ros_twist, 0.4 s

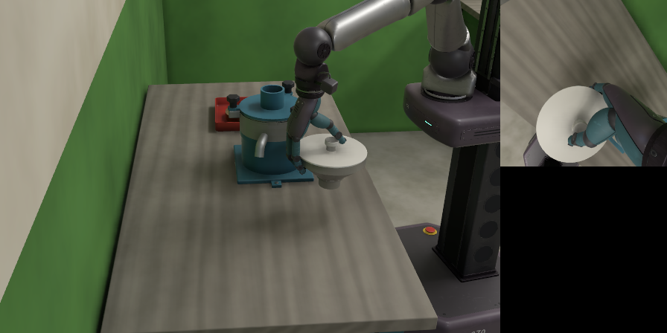R 531 299 151, -59 0 -81, 81 0 -59, 89, tips 16 2 125, 21 109 120, 4 102 125, -12 102 122, -29 105 101. Base. Camera 996 1455 784, -22 -85 -48, -97 25 0

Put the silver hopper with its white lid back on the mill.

twist: {linear: {x: 0.001, y: 0.000, z: 0.087}, angular: {x: 0.00, y: 0.00, z: 0.00}}
gripper: {position: 0.073}
thumb: {thumb_x: 0.000, thumb_y: 0.000, thumb_z: 0.000}
index: {index_x: 0.000, index_y: 0.000, index_z: 0.000}
middle: {middle_x: 0.000, middle_y: 0.000, middle_z: 0.000}
ring: {ring_x: 0.000, ring_y: 0.000, ring_z: 0.000}
little: {little_x: 0.000, little_y: 0.000, little_z: 0.000}
cmd_vel: {linear: {x: 0.000, y: 0.000}, angular: {z: 0.000}}
